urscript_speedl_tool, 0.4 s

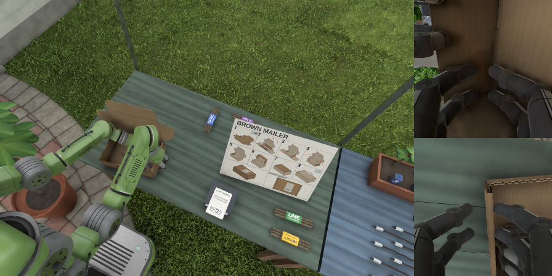R -192 998 413, 0 100 0, -96 0 30, 24, tips 18 -20 147, 18 21 146, -18 22 147, -18 -20 147. L -212 1045 495, 85 50 -16, -49 87 10, 15, tips 18 14 147, 18 -16 147, -18 -14 146, -18 15 147. Base. Camera 1079, 3 88 48, 100 -3 0

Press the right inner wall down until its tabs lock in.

speedl(in_tool([-0.001, -0.001, 0.002, -0.01, -0.01, 0.00]), a=5) # right
rq_move(208) # right
set_thumb([0.000, 0.000, 0.000]) # right
set_index([0.000, -0.001, 0.003]) # right
set_middle([0.000, -0.006, 0.001]) # right
set_ring([0.000, 0.000, 0.000]) # right
speedl(in_tool([0.000, 0.000, 0.000, 0.00, 0.00, 0.00]), a=5) # left
rq_move(229) # left
set_thumb([0.000, 0.000, 0.000]) # left
set_index([0.000, 0.006, 0.000]) # left
set_middle([0.000, 0.000, 0.000]) # left
set_ring([0.000, -0.003, 0.000]) # left
set_base([0.000, 0.000, 0.000])
